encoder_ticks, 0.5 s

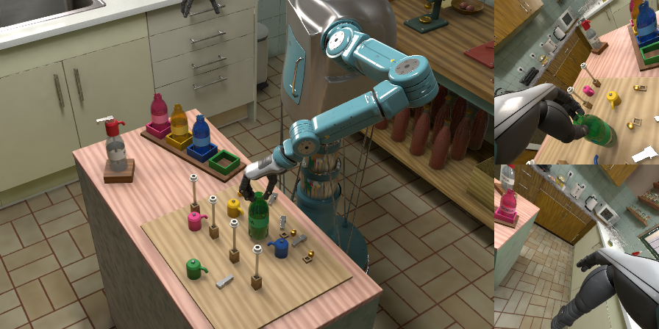R joints 26 123 -38 132 81 -30 39, 357 -425 1124, 0 0 -100, 100 0 0, 96, tips 15 -12 123, 21 106 124, 4 106 125. L joints 45 111 -68 118 96 -24 -4, 342 488 1038, 0 0 -100, -98 19 0, 18, tips 15 -31 124, 24 -63 126, 6 -64 125. Torso joints 395. Base. Camera 609 1622 2098, -16 -76 -63, -98 20 0
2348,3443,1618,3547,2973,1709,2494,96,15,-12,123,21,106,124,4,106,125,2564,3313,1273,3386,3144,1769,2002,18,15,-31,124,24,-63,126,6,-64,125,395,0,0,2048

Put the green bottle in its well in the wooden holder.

2348,3443,1618,3547,2973,1709,2494,96,15,-12,123,21,106,124,4,106,125,2621,3278,1384,3447,3252,1605,1845,4,16,-41,122,23,-58,124,6,-60,124,396,0,0,2048
